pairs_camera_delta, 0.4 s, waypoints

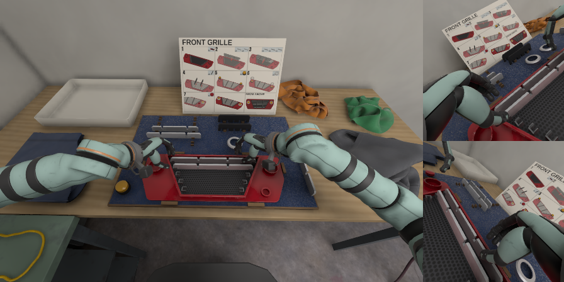R 94 45 542, -31 63 71, -47 -75 46, 20, tips 12 23 104, 18 56 106, 3 56 106. L -126 53 508, 36 55 75, -17 83 -53, 30, tips 12 -18 104, 18 -61 105, 4 -61 105. Base. Head 0 41. Camera 539, 0 -62 -78

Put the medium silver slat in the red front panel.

R: position x=+91 y=-8 z=+5 rotation rx=+0.1 ry=-15.2 rz=-19.5 grip=+1 thumb thumb_x=+0 thumb_y=+0 thumb_z=+0 index index_x=+0 index_y=+0 index_z=+0 middle middle_x=+0 middle_y=+0 middle_z=+0 | L: position x=+0 y=+0 z=-1 grip=+1 thumb thumb_x=+0 thumb_y=+0 thumb_z=+0 index index_x=+0 index_y=+0 index_z=+0 middle middle_x=+0 middle_y=-1 middle_z=+0 | base forward=+0 left=+0 turn_left=+0.0
